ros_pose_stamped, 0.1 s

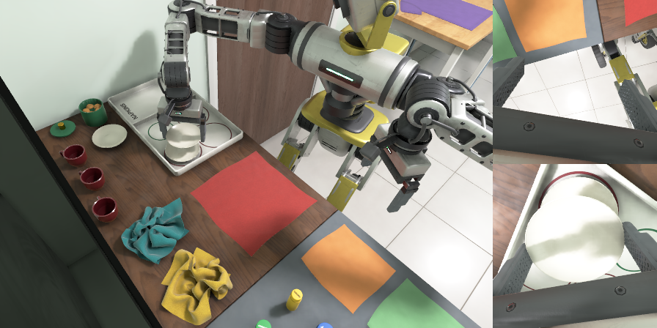R 378 -305 71, 0 0 -100, 57 -82 0, 100. L 303 218 222, 0 0 -100, -63 -78 0, 110. Base. Camera 813 236 750, -53 -38 -76, -63 78 5
right_pose: {position: {x: 0.3776, y: -0.3048, z: 0.0709}, orientation: {x: 0.955, y: 0.297, z: 0.000, w: 0.002}}
right_gripper: {position: 0.1005}
left_pose: {position: {x: 0.3031, y: 0.2178, z: 0.2223}, orientation: {x: -0.943, y: 0.333, z: 0.001, w: 0.001}}
left_gripper: {position: 0.1100}
base: {forward: 0.0000, left: 0.0000, turn_left: 0.000}

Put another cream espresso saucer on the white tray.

right_pose: {position: {x: 0.3434, y: -0.2989, z: 0.0689}, orientation: {x: 0.954, y: 0.301, z: 0.001, w: -0.002}}
right_gripper: {position: 0.0966}
left_pose: {position: {x: 0.3029, y: 0.2179, z: 0.2221}, orientation: {x: -0.943, y: 0.334, z: 0.001, w: 0.001}}
base: {forward: -0.0002, left: 0.0000, turn_left: 0.000}
